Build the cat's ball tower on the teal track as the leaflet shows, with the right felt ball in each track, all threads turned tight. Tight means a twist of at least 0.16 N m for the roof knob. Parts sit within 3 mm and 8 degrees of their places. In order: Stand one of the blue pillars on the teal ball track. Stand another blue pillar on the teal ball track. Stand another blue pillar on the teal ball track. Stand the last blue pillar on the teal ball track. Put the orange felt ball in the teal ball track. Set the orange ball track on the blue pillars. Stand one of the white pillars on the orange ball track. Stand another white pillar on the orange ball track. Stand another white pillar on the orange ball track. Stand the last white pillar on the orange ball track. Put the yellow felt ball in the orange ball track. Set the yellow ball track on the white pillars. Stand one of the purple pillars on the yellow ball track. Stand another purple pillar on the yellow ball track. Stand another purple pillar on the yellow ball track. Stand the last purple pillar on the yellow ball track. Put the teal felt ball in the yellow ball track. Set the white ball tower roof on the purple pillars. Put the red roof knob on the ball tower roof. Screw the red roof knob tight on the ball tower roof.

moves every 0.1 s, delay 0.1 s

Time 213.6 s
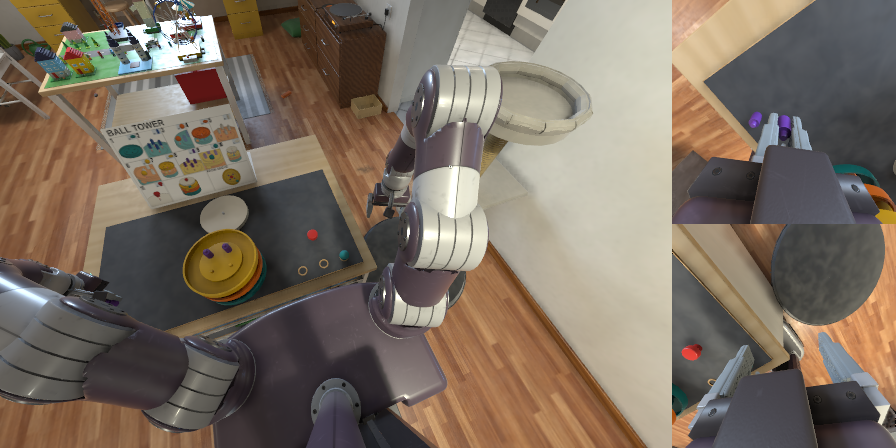C560 R539665353500600500600500493094e537547319 L342676287498600500537501593019e387569268

L551482514500511499500
L551483514500511499500
L551483513500512499500
L551482513500513499500
L551482513500514499500
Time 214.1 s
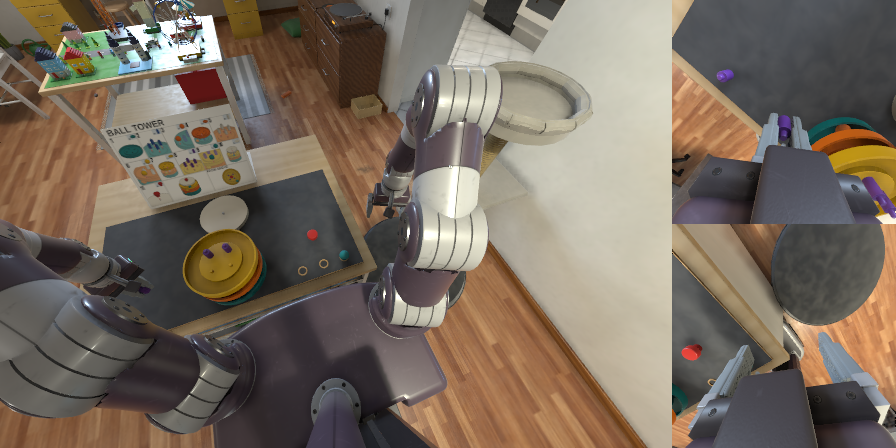C560 R539665353500600500600500493094e537547319 L365668294499600500552501585019e403555272

L551483513500515499500
L550483514500516499500
L550483514500517499500
L547484512500517498500
L543486511500516498500
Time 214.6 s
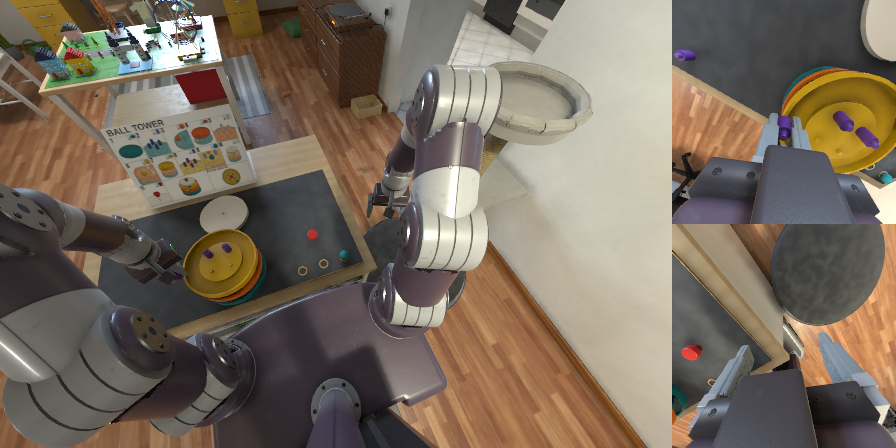C560 R539665353500600500600500493094e537547319 L394659303498600500575502566019e422545272

L534488509500513499500
L525491506500510499500
L513495503
L505498500500502499500
hold
